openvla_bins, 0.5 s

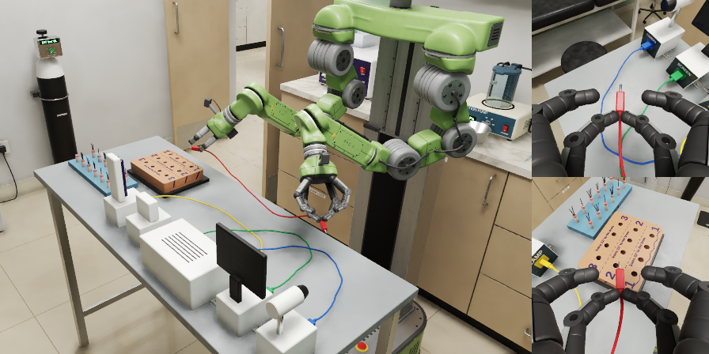R -213 -109 1551, -70 48 53, 33 -44 83, 44, tips 18 -30 131, 18 30 131, -18 8 143, -18 -9 143. L 140 96 1185, 8 95 -30, -99 5 -13, 44, tips 18 30 130, 18 -30 130, -18 -8 144, -18 8 144. Base. Camera 799, 3 -88 -47

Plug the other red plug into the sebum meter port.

97 146 88 130 66 93 89 128 128 128 128 128 128 128 128 128 128 128 128 33 120 139 126 202 169 89 128 128 128 128 128 128 128 128 128 128 128 128 128 128 128
